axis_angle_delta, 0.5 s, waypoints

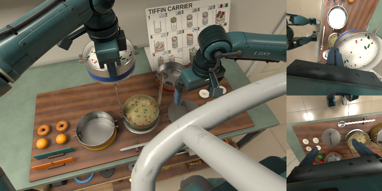R 385 -160 253, 0 0 -100, 0 100 0, 110. L 473 67 366, -1 0 -100, 99 -12 -1, 3. Base. Camera 129 99 748, 52 -18 -83, -35 -94 -2

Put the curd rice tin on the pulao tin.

right position: 0.0 0.0 0.0; rotation: 0.50 -0.87 -0.02 0.1
left position: -5.4 -7.2 -0.9; rotation: -0.29 -0.85 0.45 2.1; gripper: 0.0
base: 0.0 0.0 0.0
